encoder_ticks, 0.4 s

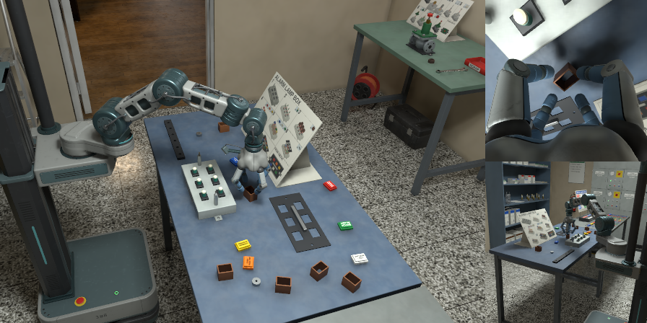R joints 37 -6 48 66 0 67 -46, 616 -355 62, 0 0 -100, 97 26 0, 57, tips 0 -40 156, 37 0 155, 0 36 155, -37 0 155. Torso joints 594. Base. Camera 190 -1453 1045, 27 75 -60, 95 -31 3
2466,1984,2590,2799,2047,2806,1526,57,0,-40,156,37,0,155,0,36,155,-37,0,155,594,0,0,2048

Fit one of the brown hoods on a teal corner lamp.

2466,1984,2611,2815,2046,2768,1527,28,0,-23,151,12,0,147,0,12,147,-12,0,147,594,0,0,2048
